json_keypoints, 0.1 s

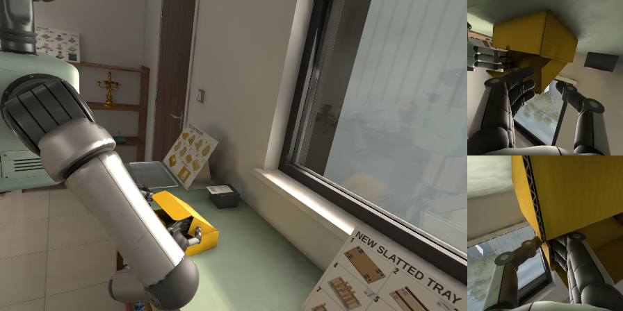R 499 -96 106, 94 35 1, -35 93 10, 0, tips 0 -13 143, 23 0 145, 0 2 145, -23 5 145. L 450 151 119, 70 -67 -25, 66 74 -12, 35, tips 0 27 144, 23 -25 147, 0 -25 146, -23 -25 146. Base. Camera -19 -787 669, 65 69 -31, 75 -64 15
{"right": {"points": [386.5, -137.9, 105.7, 502.3, -105.0, 105.3, 495.3, -86.4, 107.4], "thumb": [0.0, -13.1, 143.3], "index": [23.0, -0.3, 144.9], "middle": [0.0, 2.2, 145.5], "ring": [-23.0, 4.9, 145.4]}, "left": {"points": [366.6, 231.7, 148.7, 468.6, 171.4, 115.4, 432.4, 131.2, 121.9], "thumb": [0.0, 27.3, 144.5], "index": [23.0, -25.1, 146.8], "middle": [0.0, -25.0, 146.4], "ring": [-23.0, -24.7, 146.4]}, "base": [0.0, 0.0, 0.000]}

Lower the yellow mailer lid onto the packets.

{"right": {"points": [387.0, -137.1, 103.9, 502.6, -103.6, 101.7, 495.5, -85.0, 103.8], "thumb": [0.0, 6.3, 134.0], "index": [23.0, -10.9, 138.9], "middle": [0.0, -11.7, 137.5], "ring": [-23.0, -9.4, 139.2]}, "left": {"points": [376.0, 237.2, 184.8, 463.0, 163.2, 139.1, 419.3, 130.8, 140.6], "thumb": [0.0, 27.5, 144.4], "index": [23.0, -25.1, 146.7], "middle": [0.0, -24.7, 146.6], "ring": [-23.0, -24.8, 146.4]}, "base": [-0.1, 0.0, 0.000]}
